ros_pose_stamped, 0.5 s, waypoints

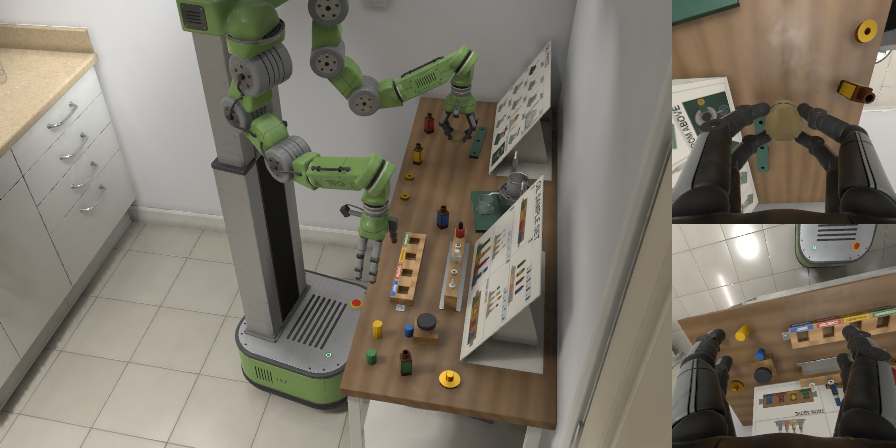R 413 -320 172, 0 0 -100, 0 100 0, 126, tips 18 -74 147, 18 74 147, -18 74 147, -18 -74 147. L 432 336 118, 0 0 -100, -99 -10 0, 29, tips 19 22 146, 18 -24 147, -18 -22 146, -18 21 146. Base. Camera 875 -1453 1350, -34 67 -66, 91 40 -6
right_pose: {position: {x: 0.4134, y: -0.3198, z: 0.1717}, orientation: {x: 0.000, y: -1.000, z: 0.000, w: 0.001}}
right_gripper: {position: 0.1261}
right_thumb: {thumb_x: 0.0184, thumb_y: -0.0738, thumb_z: 0.1467}
right_index: {index_x: 0.0184, index_y: 0.0737, index_z: 0.1467}
right_middle: {middle_x: -0.0184, middle_y: 0.0737, middle_z: 0.1467}
right_ring: {ring_x: -0.0184, ring_y: -0.0737, ring_z: 0.1467}
left_pose: {position: {x: 0.4320, y: 0.3363, z: 0.1177}, orientation: {x: -0.743, y: 0.669, z: 0.002, w: 0.001}}
left_gripper: {position: 0.0294}
left_thumb: {thumb_x: 0.0187, thumb_y: 0.0218, thumb_z: 0.1465}
left_index: {index_x: 0.0184, index_y: -0.0236, index_z: 0.1466}
left_middle: {middle_x: -0.0184, middle_y: -0.0216, middle_z: 0.1461}
left_ring: {ring_x: -0.0184, ring_y: 0.0208, ring_z: 0.1458}
base: {forward: 0.0000, left: 0.0000, turn_left: 0.000}

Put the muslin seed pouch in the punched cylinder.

right_pose: {position: {x: 0.4127, y: -0.3204, z: 0.1715}, orientation: {x: 0.000, y: -1.000, z: 0.000, w: 0.000}}
left_pose: {position: {x: 0.5402, y: 0.2507, z: 0.1896}, orientation: {x: -0.655, y: 0.756, z: 0.000, w: 0.000}}
left_gripper: {position: 0.0152}
left_thumb: {thumb_x: 0.0181, thumb_y: 0.0116, thumb_z: 0.1429}
left_index: {index_x: 0.0184, index_y: -0.0085, index_z: 0.1418}
left_middle: {middle_x: -0.0184, middle_y: -0.0104, middle_z: 0.1427}
left_ring: {ring_x: -0.0184, ring_y: 0.0097, ring_z: 0.1421}
base: {forward: -0.0002, left: 0.0002, turn_left: 0.000}
